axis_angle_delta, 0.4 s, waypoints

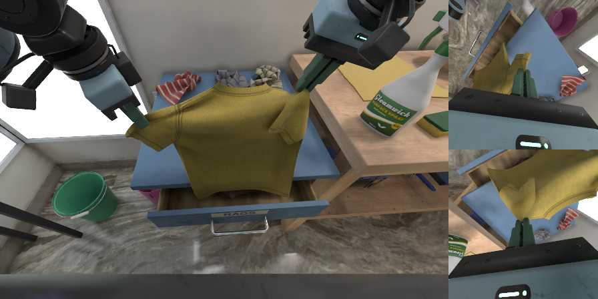R 497 -149 391, 26 22 -94, 7 97 24, 3. L 460 162 338, 18 -11 -98, 82 57 9, 3. Base. Head 0 52. Camera 207 0 569, 62 0 -79, 0 -100 0

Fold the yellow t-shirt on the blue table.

right position: 4.3 0.4 -3.8; rotation: -0.52 -0.84 -0.16 5.4; gripper: 0.5
left position: 3.7 0.2 -3.6; rotation: 0.79 -0.61 0.10 3.5; gripper: 0.0
base: 0.0 0.0 0.0
